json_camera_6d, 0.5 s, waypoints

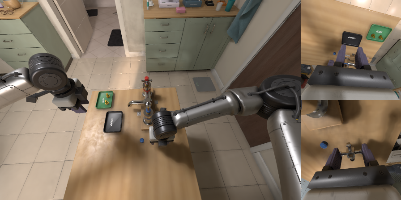R 44 179 532, 0 56 83, 100 -5 4, 57. L -264 23 450, 0 55 83, -7 -83 55, 28. Base. Camera 594, 0 -56 -83
{"right": {"position": [0.044, 0.179, 0.532], "rotation": [-0.062, -0.827, 0.559, 0.998, -0.050, 0.036], "gripper": 0.057}, "left": {"position": [-0.264, 0.023, 0.450], "rotation": [-0.997, 0.061, -0.035, -0.071, -0.830, 0.553], "gripper": 0.028}, "base": [0.000, 0.000, 0.000]}

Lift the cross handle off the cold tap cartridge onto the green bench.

{"right": {"position": [0.044, 0.199, 0.564], "rotation": [-0.061, -0.828, 0.557, 0.998, -0.049, 0.037], "gripper": 0.068}, "left": {"position": [-0.264, 0.024, 0.451], "rotation": [-0.997, 0.062, -0.035, -0.071, -0.830, 0.554], "gripper": 0.028}, "base": [0.000, 0.000, 0.000]}
